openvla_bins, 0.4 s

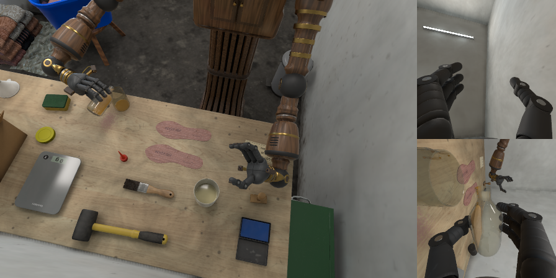R -398 -152 919, 85 53 -2, 24 -41 -88, 48, tips 0 -34 144, 23 26 146, 0 31 146, -23 31 146. L 85 74 738, -73 -29 -61, -18 96 -24, 88, tips 0 54 145, 23 -52 146, 0 -51 147, -23 -52 147. Camera 936, 4 -42 -91

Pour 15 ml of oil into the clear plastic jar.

128 128 128 128 128 128 66 128 128 128 128 128 128 128 128 128 128 128 128 128 128 128 128 128 128 178 128 128 128 128 128 128 128 128 128 128 128 128
